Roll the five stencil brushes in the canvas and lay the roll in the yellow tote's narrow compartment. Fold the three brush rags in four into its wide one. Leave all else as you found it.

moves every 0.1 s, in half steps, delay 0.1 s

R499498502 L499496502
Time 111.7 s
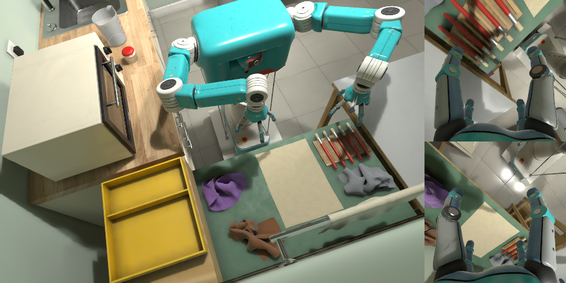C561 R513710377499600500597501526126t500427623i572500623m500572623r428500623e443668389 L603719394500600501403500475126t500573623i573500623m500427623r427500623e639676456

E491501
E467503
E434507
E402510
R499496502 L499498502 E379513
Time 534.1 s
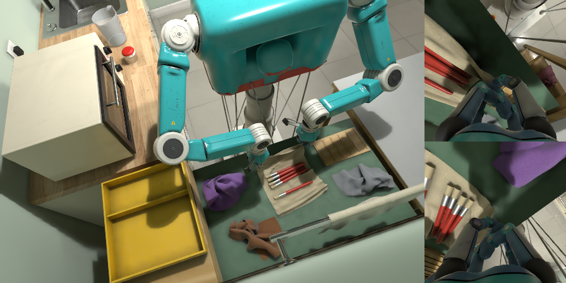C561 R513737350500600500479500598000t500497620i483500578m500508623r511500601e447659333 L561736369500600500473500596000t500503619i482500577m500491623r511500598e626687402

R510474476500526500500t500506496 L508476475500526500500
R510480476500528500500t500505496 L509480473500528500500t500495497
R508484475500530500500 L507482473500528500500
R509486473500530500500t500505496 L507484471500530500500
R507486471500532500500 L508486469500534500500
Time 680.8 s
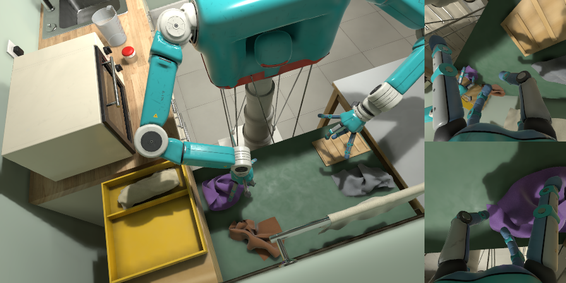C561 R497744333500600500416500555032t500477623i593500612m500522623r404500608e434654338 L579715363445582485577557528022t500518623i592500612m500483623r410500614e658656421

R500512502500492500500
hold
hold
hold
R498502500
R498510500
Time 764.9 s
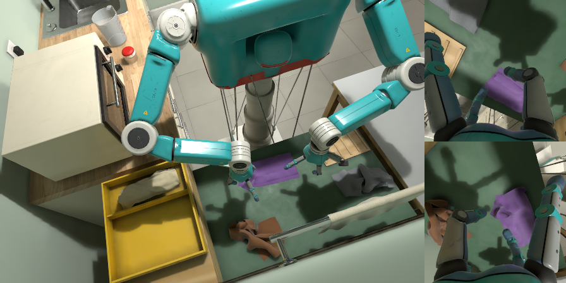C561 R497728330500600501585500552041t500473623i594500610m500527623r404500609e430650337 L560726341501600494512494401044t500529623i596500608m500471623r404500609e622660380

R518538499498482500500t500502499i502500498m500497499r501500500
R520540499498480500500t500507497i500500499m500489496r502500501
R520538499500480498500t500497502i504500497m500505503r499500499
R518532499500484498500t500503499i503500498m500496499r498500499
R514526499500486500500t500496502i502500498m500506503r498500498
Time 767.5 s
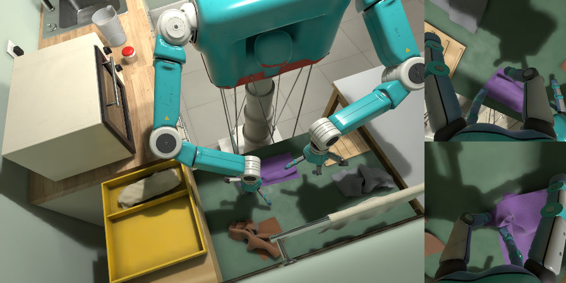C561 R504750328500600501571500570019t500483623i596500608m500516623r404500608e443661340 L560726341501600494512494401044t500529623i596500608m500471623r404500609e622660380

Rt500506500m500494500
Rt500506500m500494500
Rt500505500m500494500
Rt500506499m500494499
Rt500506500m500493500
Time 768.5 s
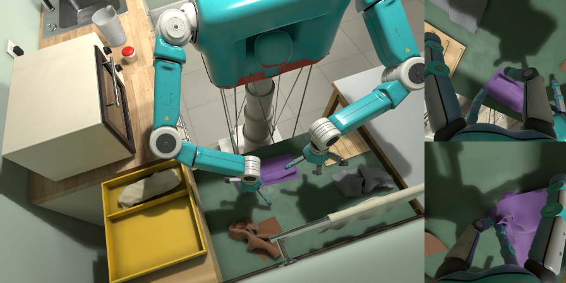C561 R504750328500600501571500570000t500493626i596500608m500506628r404500608e443660340 L560726341501600494512494401044t500529623i596500608m500471623r404500609e622660380

Rt500522486i495500504m500467479r505500504
Ri495500504r505500504
Ri495500504r505500504
Rt500522486i495500504r505500504
Ri494500504r506500504
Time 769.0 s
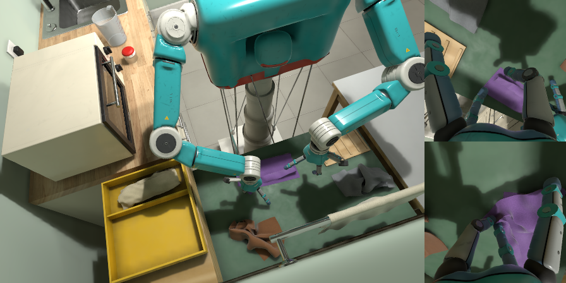C561 R504750328500600501571500570000t500492625i590500613m500504627r410500613e443660340 L560726341501600494512494401044t500529623i596500608m500471623r404500609e622660380

Ri494500504r506500504
Ri494500504r506500504
Ri494500503r506500503
Ri494500503r505500503
Ri496500502
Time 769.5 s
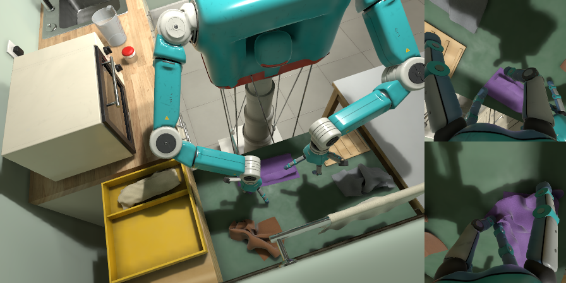C561 R504750328500600501571500570000t500492625i582500619m500504627r418500619e443660340 L560726341501600494512494401044t500529623i596500608m500471623r404500609e622660380

Ri496500502r504500502
Ri496500502r503500501
hold
Rr502500501
Rr502500501
R500496500
R498490500498504500500
R498484498498508500500
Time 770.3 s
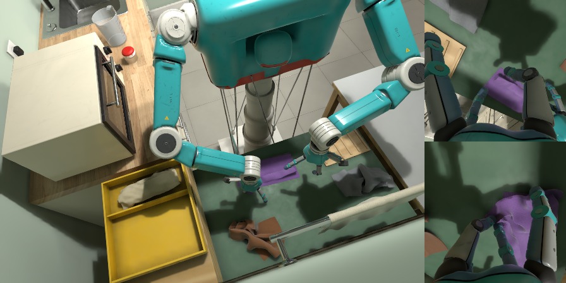C561 R504750328500600500572500570000t500492625i576500622m500504627r424500622e442660340 L560726341501600494512494401044t500529623i596500608m500471623r404500609e622660380

R498480496500510500500
R498478496500512500500
R496476494500514500500
R494476494500518500500
R494476494500522500500e492486494
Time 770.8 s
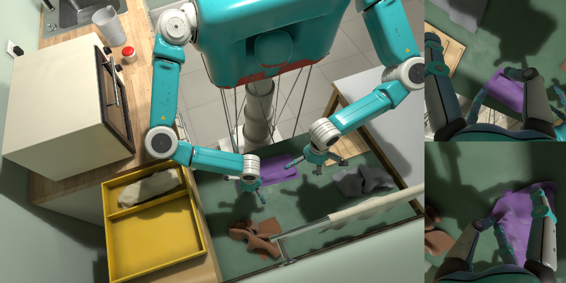C561 R503744326500600500580500560000t500492625i576500622m500504627r425500622e440658339 L560726341501600494512494401044t500529623i596500608m500471623r404500609e622660380

R496476494500522500500
R496478492500520500500
R496482494500518500500
R496484496500514500500
R498486498500510500500
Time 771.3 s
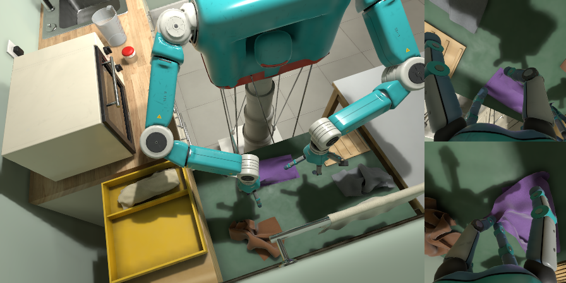C561 R502739324500600500590500543000t500492625i576500622m500504627r425500622e438656338 L560726341501600494512494401044t500529623i596500608m500471623r404500609e622660380

R498492498
R498496500500502500500
hold
R500498502
hold
Lt500498500m500502500
L494502506494500502500t500498499m500503499
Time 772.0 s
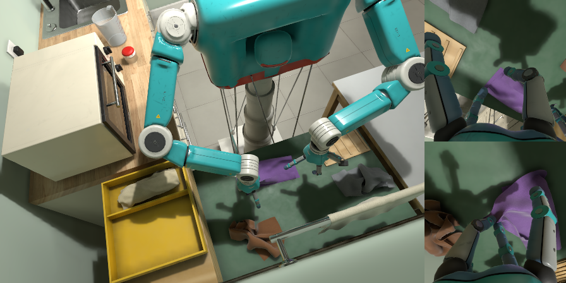C561 R502738324500600500591500542000t500492625i576500622m500504627r425500622e437655338 L560726341501600494512494401044t500529623i596500608m500471623r404500609e622660380

L485510511486500503500t500493498i498500502m500511497r502500502
L481516515480500503500t500496500i501500500m500504500r499500500
L479520515476500503500t500494498i499500501m500508497r501500501
L477522515474500505500t500502501m500498501r500500499
L475522515474500507500t500501501i500500499m500498501r499500499
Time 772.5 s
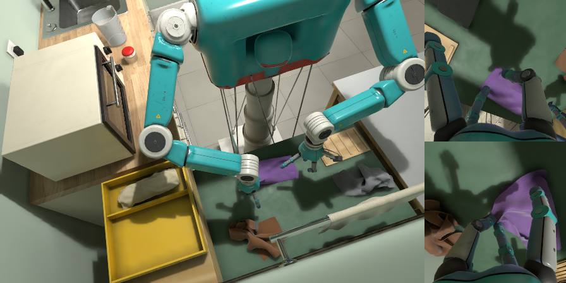C561 R502739324500600500591500542000t500492625i576500622m500504627r425500622e437655338 L556730343498597477513478403030t500522622i595500609m500479622r405500610e623665385

L477524515470500507500
L477526513468500507500i502500498r498500498
L477526511466500506500r497500497
L480526507466500506500r498500498
L482524503476500505500i502500498r497500497
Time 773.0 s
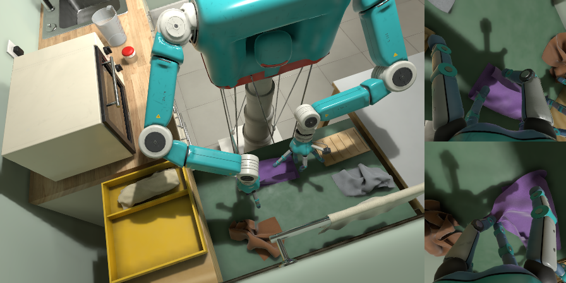C561 R502738324500600500591500542000t500492625i576500622m500504627r425500622e437655338 L549738346492584447516449416034t500524623i593500612m500476623r406500610e621675394

L486522499486500501500i502500498
L488518497
L490518498498500500500i502500498
L492516496i502500498
L494512496
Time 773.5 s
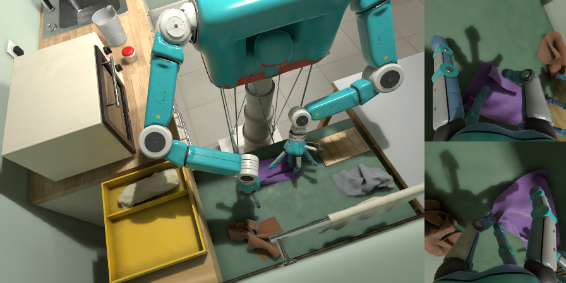C561 R502738324500600500591500542000t500492625i576500622m500504627r425500622e437655338 L546744345491581442517444419034t500524623i591500613m500476623r406500610e617678396

L496506498
Li504500497
hold
hold
L500502498i503500497
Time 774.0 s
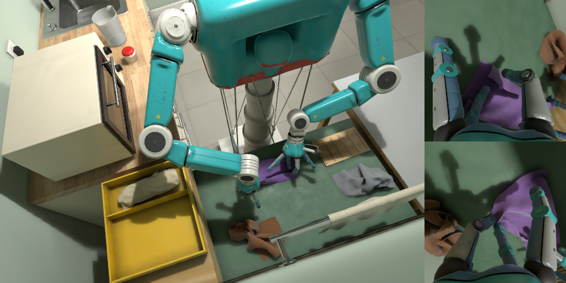C561 R502738324500600500591500542000t500492625i576500622m500504627r425500622e437655338 L545745344491581442517444419034t500524623i592500612m500476623r406500610e616678396

L500506496i503500497
L498506496i503500497
L498506494i502500498
L498502492
L500498492
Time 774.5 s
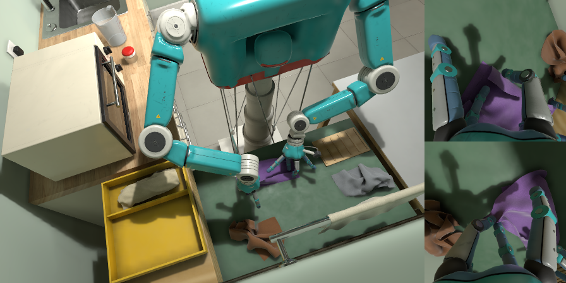C561 R502738324500600500591500542000t500492625i576500622m500504627r425500622e437655338 L545747342491581442517444419034t500524623i592500612m500477623r406500610e614679395

L500498490i502500498
L501498486i504500496
L501498486
L501498488
L501496488
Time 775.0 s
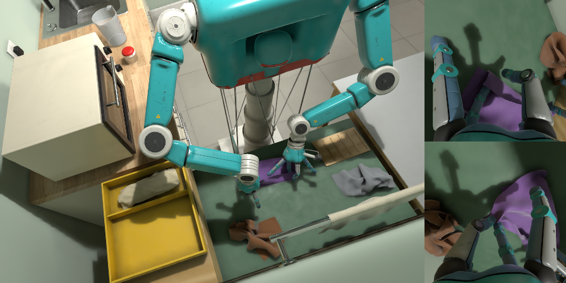C561 R502738324500600500591500542000t500492625i576500622m500504627r425500622e437655338 L545747339491581442517444419034t500524623i592500612m500476623r406500610e614678394

L503496488
L503498488
L502498490
L500496494
hold
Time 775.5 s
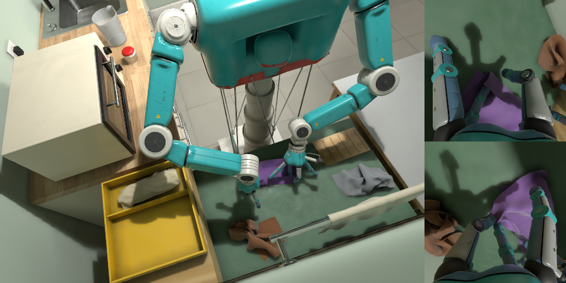C561 R502738324500600500591500542000t500493625i576500622m500504627r425500622e437655338 L546747336491581442517444419034t500524623i592500612m500476623r406500610e613677392

hold
hold
L500498500506504498500
L500498498512508497500
L500498496516510497500
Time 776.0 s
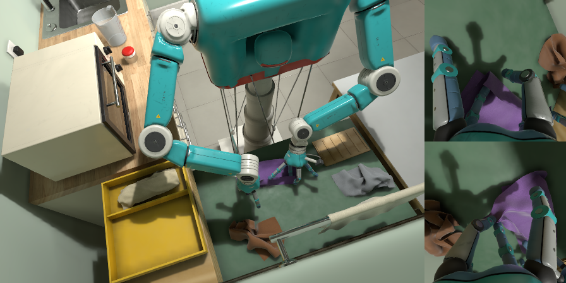C561 R502738324500600500591500542000t500493625i576500622m500504627r425500622e437655338 L546747336490583446513447416034t500524623i592500612m500476623r406500610e613675390

L500498496518512495500
L500498496520514493500
L498498496522516493500
L498500496522516493500
L496500496524516493500
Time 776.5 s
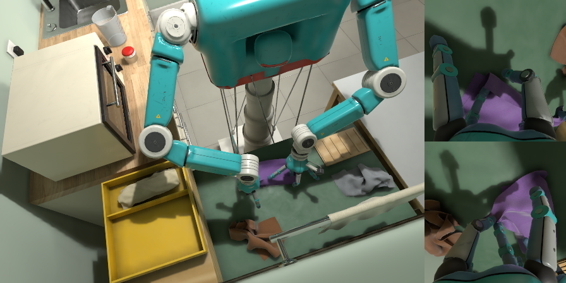C561 R502738324500600500591500542000t500493625i576500622m500504627r425500622e437655338 L546748335490593465498464407034t500524623i592500612m500476623r406500610e611668382

L496498498524516493500
L498498498522516495500
L496500498520514495500
L498500498518514495500
L498498498516512495500
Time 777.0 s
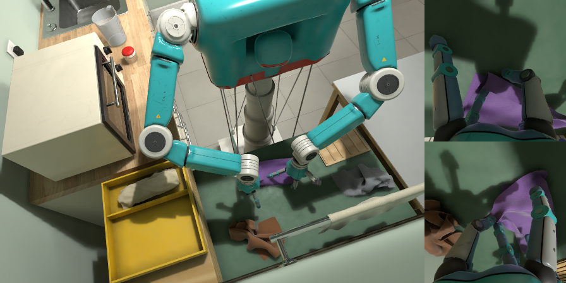C561 R502738324500600500591500542000t500493625i576500622m500504627r425500622e437655338 L545749334491599486482485403034t500524623i592500612m500476623r406500610e604664377

L498500498514508495500
L498498500508506498500
hold
hold
hold
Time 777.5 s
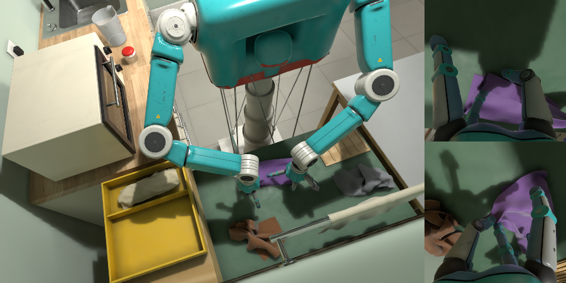C561 R502738324500600500591500542000t500493625i576500622m500504627r425500622e437655338 L545749334493599493478492403034t500524623i592500612m500476623r406500610e601663375

hold
Lt500496500m500504500r498500498
Lt500495500m500505500
Lt500495500
L498498502t500495500m500505500
Lt500495500m500505500
Lt500495500m500505500
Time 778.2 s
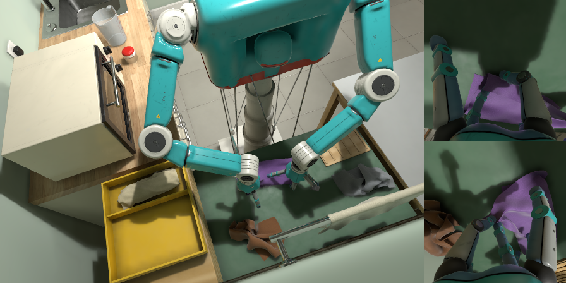C561 R502738324500600500591500542000t500493625i576500622m500504627r425500622e437655338 L545749334493599493478492403023t500518623i592500612m500482623r406500611e601663376

Lt500495500m500505500
Lt500495500m500505500
Lt500495500m500505500
Lt500495500m500506500
Lt500495500m500506500
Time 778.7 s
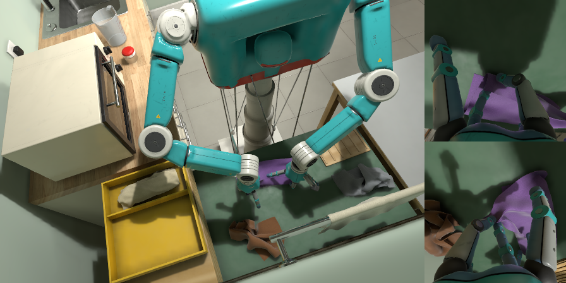C561 R502738324500600500591500542000t500493625i576500622m500504627r425500622e437655338 L545749334493599493478492403009t500510623i592500612m500488623r406500611e601663376

Lt500495500m500506500
Lt500495500m500506500
Lt500494500m500507502
Lt500493499m500509501
L498496500t500493496m500513496
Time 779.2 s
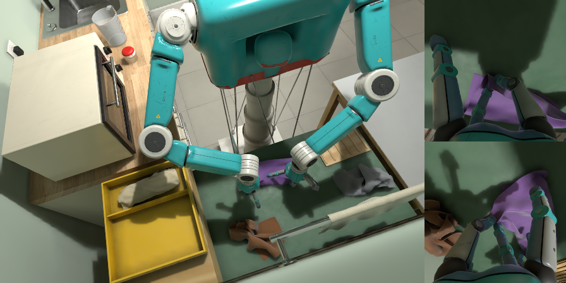C561 R502738324500600500591500542000t500493625i576500622m500504627r425500622e437655338 L544749334493599493478492403001t500506625i592500612m500492627r406500611e601663376

Lt500485491i502500498m500524488r499500499
Lt500478485i499500500m500534479r502500502
Lt500475484i497500502m500537476r505500504
L500496502i496500503r506500504
Li497500502m500536475r506500504
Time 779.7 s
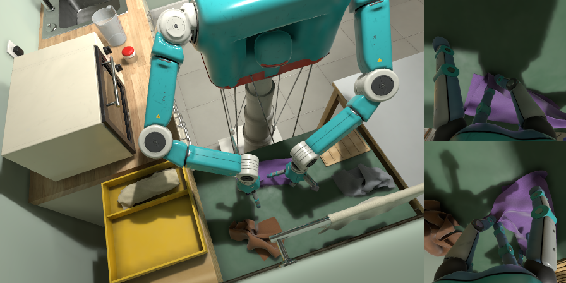C561 R502738324500600500591500542000t500493625i576500622m500504627r425500622e437655338 L544749334493599493478492403000t500508626i588500616m500494628r409500613e601663375

L500496500r505500504
Lr506500504
Li501500499
L500496502r503500502
Lr502500501
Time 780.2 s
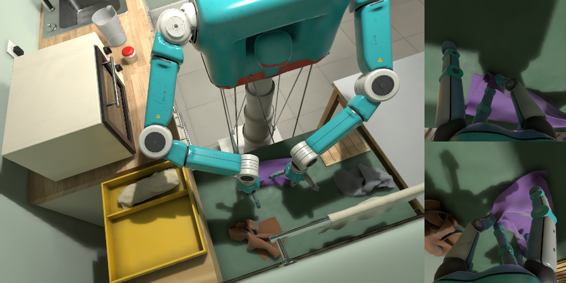C561 R502738324500600500591500542000t500493625i576500622m500504627r425500622e437655338 L544749334493599493478492403000t500507626i581500620m500494628r418500619e601663375

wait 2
Lr501500501
Lr502500501
Lr501500500
Lr499500499
Lr500500499
Lr502500501
hold
Lr504500502
hold
L500496502
R498496502 L502492502
R498494502 L504488504
